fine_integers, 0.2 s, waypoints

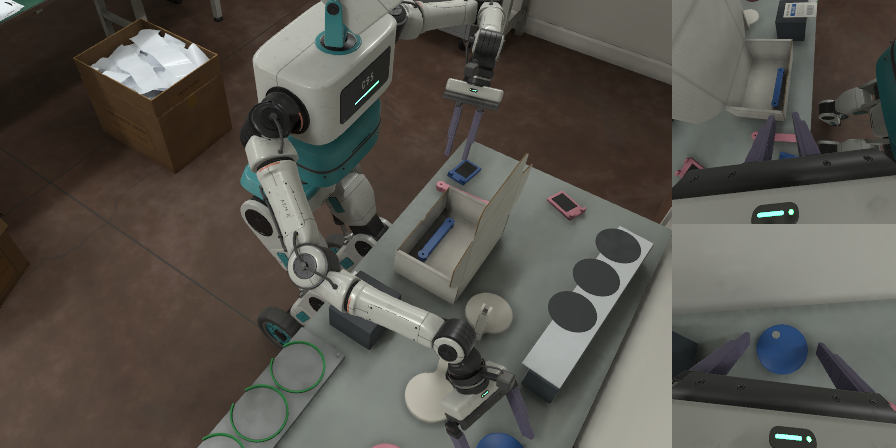R 747 -451 30, 61 -19 -77, -29 -96 0, 124. L 353 93 156, 12 -58 -81, -98 -21 0, 31. Base. Camera 693 -909 1141, -36 52 -78, 82 57 -1
74659,-45105,2987,28308,-4270,10257,12400,35302,9267,15619,20715,-16807,6771,3105,0,0,0

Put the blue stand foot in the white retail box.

74940,-45170,1971,28268,-4226,10340,8400,35381,9221,15659,20630,-16899,6723,3105,-9,-1,-1
